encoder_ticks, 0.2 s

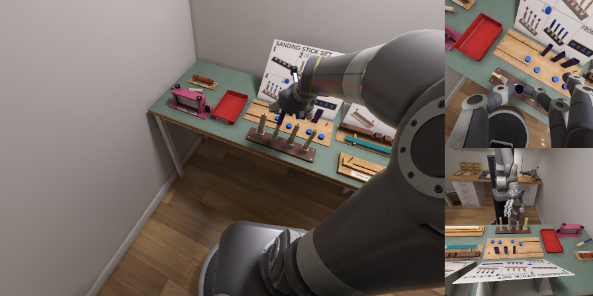R joints 14 -2 12 125 1 32 62, 574 0 207, 49 5 -87, 17 -98 4, 16, tips 0 -20 175, 30 94 176, 0 18 178, -30 96 176. Torso joints 712. Base. Camera 11 166 715, 57 8 -82, 13 -99 0
2209,2027,2184,3471,2058,2410,2759,16,0,-20,175,30,94,176,0,18,178,-30,96,176,712,0,0,2048

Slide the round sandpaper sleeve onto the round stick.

2207,2050,2184,3496,2075,2353,2769,1,0,-14,173,30,95,176,0,8,174,-30,95,176,712,0,0,2048
